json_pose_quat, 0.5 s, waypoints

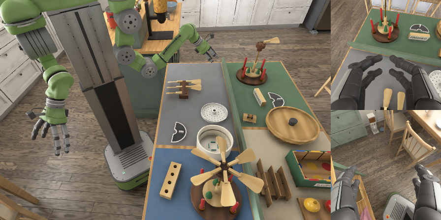R 391 -296 276, 31 -54 -79, -86 -50 0, 126, tips 18 -74 147, 18 74 147, -18 74 147, -18 -74 147. L 178 677 204, 26 61 -75, 92 -39 -1, 15, tips 18 15 146, 18 -16 147, -18 -16 147, -18 16 147. Base. Camera 981 -70 839, -64 29 -71, 49 87 -8
{"right": {"position": [0.391, -0.296, 0.276], "rotation": [0.163, 0.819, -0.471, 0.284], "gripper": 0.126, "thumb": [0.018, -0.074, 0.147], "index": [0.018, 0.074, 0.147], "middle": [-0.018, 0.074, 0.147], "ring": [-0.018, -0.074, 0.147]}, "left": {"position": [0.178, 0.677, 0.204], "rotation": [0.199, -0.780, -0.515, -0.296], "gripper": 0.015, "thumb": [0.018, 0.015, 0.146], "index": [0.018, -0.016, 0.147], "middle": [-0.018, -0.016, 0.147], "ring": [-0.018, 0.016, 0.147]}, "base": [0.000, 0.000, 0.000]}

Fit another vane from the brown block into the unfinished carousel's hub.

{"right": {"position": [0.391, -0.300, 0.275], "rotation": [0.162, 0.819, -0.472, 0.283]}, "left": {"position": [0.180, 0.506, 0.144], "rotation": [0.173, -0.814, -0.465, -0.300], "thumb": [0.018, 0.016, 0.147], "middle": [-0.018, -0.015, 0.147], "ring": [-0.018, 0.015, 0.147]}}
